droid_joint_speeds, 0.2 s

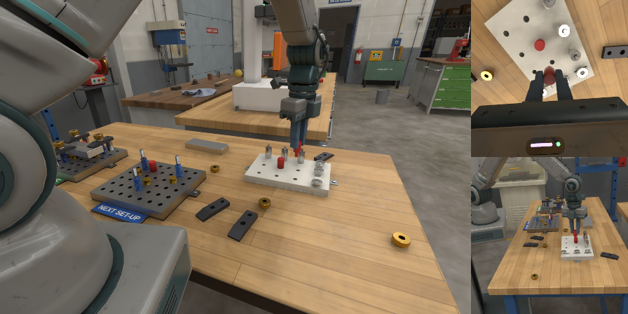R joints 43 39 10 94 -9 46 -79, 509 -322 108, 1 -1 -100, 76 -64 1, 19. Torso joints 543. Base. Camera -71 -238 342, 89 13 -44, 13 -99 -3

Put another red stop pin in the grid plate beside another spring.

[-0.19, -0.45, 0.05, 0.45, 0.05, 0.01, 0.24, 1.00, 0.000, 0.000, 0.000, 0.00]
